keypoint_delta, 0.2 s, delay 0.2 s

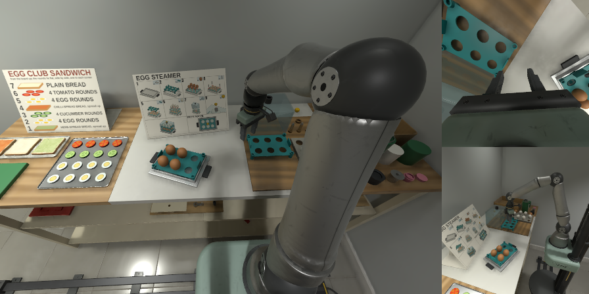R 112 496 499, -1 100 0, -76 -1 -65, 51. Base. Head -2 49. Camera 627, 0 76 65, 100 0 0

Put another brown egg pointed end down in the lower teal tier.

R601504513499499503503500499 E499500
